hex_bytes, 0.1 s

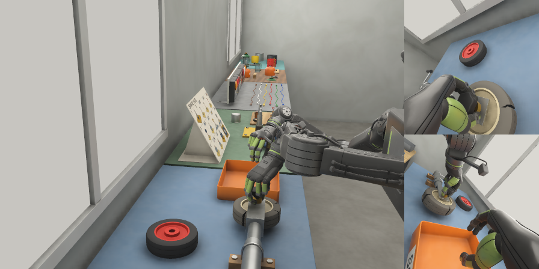R 216 523 1343, -28 90 -32, -58 -43 -69, 44, tips 15 17 124, 24 76 125, 6 76 125, -10 41 66, -22 39 60. L 176 556 1097, 0 100 0, 82 0 57, 19, tips 15 -29 123, 23 -63 125, 7 -64 124, -10 -40 63, -21 -40 57. Base. Camera 652, 0 30 95, 100 -1 0

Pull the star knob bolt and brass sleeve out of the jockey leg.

80080080080080080089E8008008008008008008008008008008008008008008007FF7FF7DD800800800F5C7FB81180E8008008008008008008018007EB7FA8027F0800800800
